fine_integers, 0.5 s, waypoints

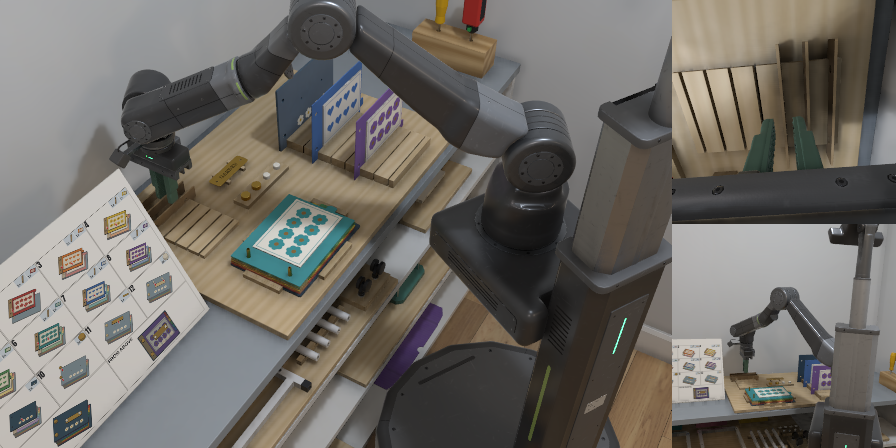R 451 541 879, 0 0 -100, 87 49 0, 17. Base. Camera -764 841 1961, 63 -35 -69, -49 -87 -1
45112,54129,87914,15808,27149,8,1713,0,0,0

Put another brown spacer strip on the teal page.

45062,54116,84304,15836,27134,0,1713,-4,8,2
